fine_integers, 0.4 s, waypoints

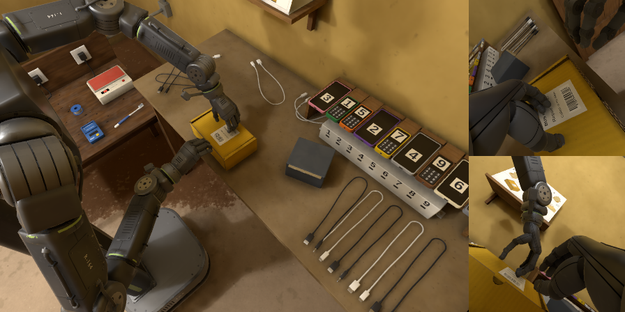R 385 -124 964, 81 10 -58, 58 1 82, 14, tips 13 26 105, 17 53 106, 3 53 105, -11 53 102, -23 54 92. L 498 -76 936, -1 16 -99, -13 98 16, 43, tips 13 -12 105, 18 -69 106, 4 -67 106, -10 -67 102, -23 -68 92. Base. Camera 193 -600 1668, 29 46 -84, 76 -64 -9
38506,-12444,96393,16157,17211,9367,1374,1295,2630,10453,1745,5277,10558,296,5250,10482,-1079,5320,10188,-2260,5428,9185,49836,-7589,93563,2030,-31236,-2538,4338,1281,-1191,10453,1782,-6889,10561,358,-6688,10570,-1046,-6680,10208,-2263,-6831,9155,0,0,0

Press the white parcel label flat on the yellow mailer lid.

37421,-19088,98769,15934,19853,10006,1383,1290,2635,10456,1794,5216,10546,297,5257,10479,-1077,5327,10185,-2271,5455,9180,49654,-9001,94401,2031,-31181,-2761,4375,1295,-1162,10457,1790,-6692,10520,362,-6763,10585,-1049,-6748,10206,-2266,-6834,9153,-19,-4,-5
